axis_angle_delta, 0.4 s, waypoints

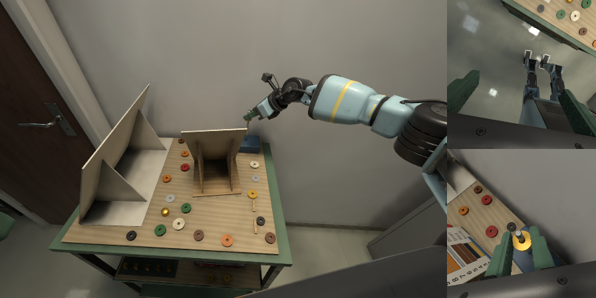R 711 -238 178, 55 48 -69, 66 -75 1, 24. L 260 240 388, 0 0 -100, 0 -100 0, 110. Base. Head -12 43. Camera 139 -17 561, 72 -15 -68, -21 -98 0

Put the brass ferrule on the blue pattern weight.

right position: 0.0 0.0 -8.0; rotation: -0.01 -0.84 -0.54 0.1; gripper: 2.0
left position: 0.0 0.0 0.0
base: 0.0 0.0 0.0
